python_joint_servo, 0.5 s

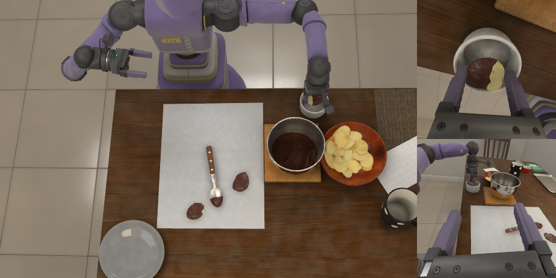R joints 65 47 -5 128 -60 63 -24, 308 -61 288, 11 99 -7, 96 -9 26, 68. L joints 98 95 -75 93 -90 97 9, 309 441 63, 7 2 -100, 20 -98 -1, 48. Torso joints 165. Camera 1113 272 1762, -36 -9 -93, -4 100 -8
right.servo_j([1.126, 0.817, -0.088, 2.238, -1.049, 1.098, -0.420])
right.gripper.move(0.068)
left.servo_j([1.716, 1.665, -1.303, 1.628, -1.570, 1.692, 0.165])
left.gripper.move(0.048)
torso.move(0.165)

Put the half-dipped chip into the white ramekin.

left.servo_j([1.642, 1.676, -1.374, 1.641, -1.570, 1.547, 0.167])
